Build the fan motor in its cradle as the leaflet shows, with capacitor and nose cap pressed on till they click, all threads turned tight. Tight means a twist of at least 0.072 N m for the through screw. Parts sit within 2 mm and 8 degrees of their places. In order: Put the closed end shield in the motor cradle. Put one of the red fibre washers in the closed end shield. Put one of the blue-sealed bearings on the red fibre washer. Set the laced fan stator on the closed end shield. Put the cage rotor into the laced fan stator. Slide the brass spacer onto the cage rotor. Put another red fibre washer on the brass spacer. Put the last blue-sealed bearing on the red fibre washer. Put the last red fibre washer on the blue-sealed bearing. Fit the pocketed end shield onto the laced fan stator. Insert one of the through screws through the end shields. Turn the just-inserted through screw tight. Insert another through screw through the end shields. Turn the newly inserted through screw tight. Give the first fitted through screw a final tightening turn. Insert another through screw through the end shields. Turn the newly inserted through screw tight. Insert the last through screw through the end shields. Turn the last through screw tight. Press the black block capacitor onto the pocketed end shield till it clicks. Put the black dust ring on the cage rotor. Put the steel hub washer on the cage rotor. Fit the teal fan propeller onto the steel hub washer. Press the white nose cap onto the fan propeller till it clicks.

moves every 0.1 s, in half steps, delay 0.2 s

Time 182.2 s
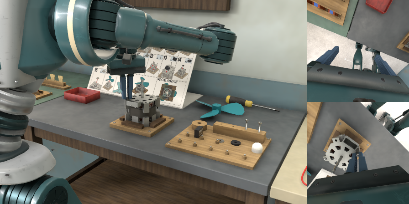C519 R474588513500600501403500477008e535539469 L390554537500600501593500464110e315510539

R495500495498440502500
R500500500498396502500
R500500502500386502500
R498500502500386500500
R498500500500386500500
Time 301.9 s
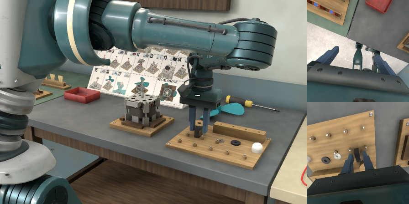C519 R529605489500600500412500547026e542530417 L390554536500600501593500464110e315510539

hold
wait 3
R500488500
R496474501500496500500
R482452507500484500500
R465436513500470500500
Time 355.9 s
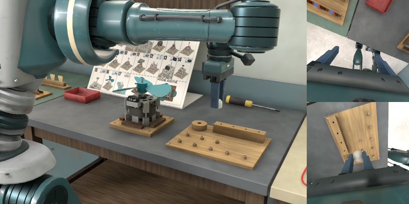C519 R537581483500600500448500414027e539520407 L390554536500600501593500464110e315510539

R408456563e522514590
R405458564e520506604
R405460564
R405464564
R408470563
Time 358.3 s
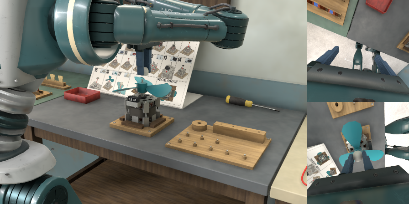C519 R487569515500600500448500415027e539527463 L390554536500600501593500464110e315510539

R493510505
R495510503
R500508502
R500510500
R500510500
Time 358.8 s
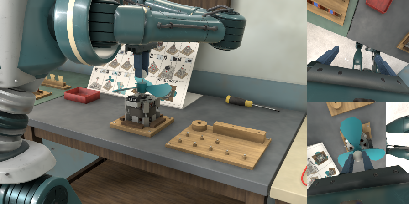C519 R485571516500600500448500415027e538529464 L390554536500600501593500464110e315510539

R500510500
R500514500
R500518500
R500512500
R500508500
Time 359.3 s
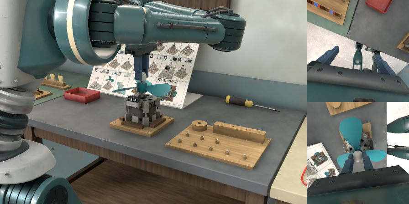C519 R485574516500600500448500415027e538530464 L390554536500600501593500464110e315510539

R500510500
R500514500
R500500500
hold
hold
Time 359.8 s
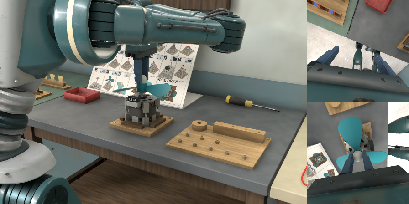C519 R485575516500600500448500415027e538530464 L390554536500600501593500464110e315510539

hold
hold
hold
R500498502
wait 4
R500498502502500500510
R500498502502500500507
R500498500
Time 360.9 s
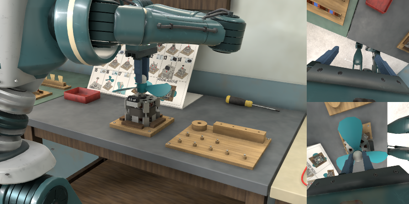C519 R486575516500600499448500415027e538530464 L390554536500600501593500464110e315510539

hold
R500494498
R500484500
R502466498
R505444497
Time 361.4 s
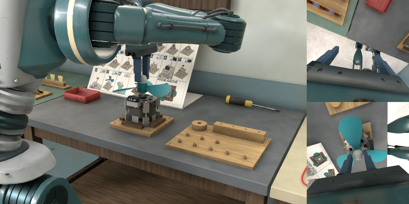C519 R485574516500600500448500415034e538530464 L390554536500600501593500464110e315510539

R521428486
R547424471
R563434462e519456435 Le500500500
R565450460e516462430
R552470468
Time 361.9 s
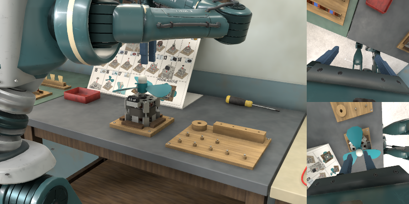C519 R492558512500600501448500415034e540524460 L390554536500600501593500464110e315510539

R535488477498500500500
R521498488
R509502496
hold
hold
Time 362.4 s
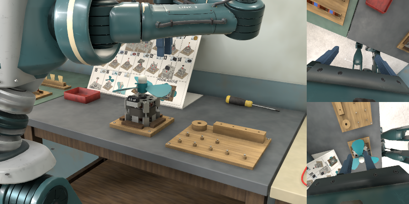C519 R503552506500600500448500415034e543519447 L390554536500600501593500464110e315510539

R500500500
hold
hold
hold
hold
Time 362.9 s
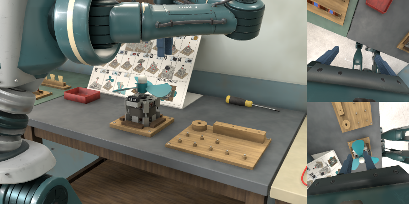C519 R503552506500600500448500415034e543519447 L390554536500600501593500464110e315510539

hold
hold
hold
hold
hold
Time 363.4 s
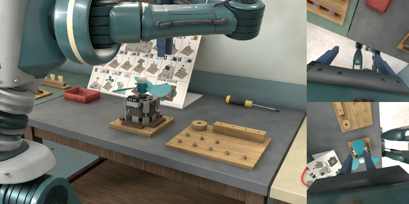C519 R503552506500600500448500415034e543519447 L390554536500600501593500464110e315510539

done
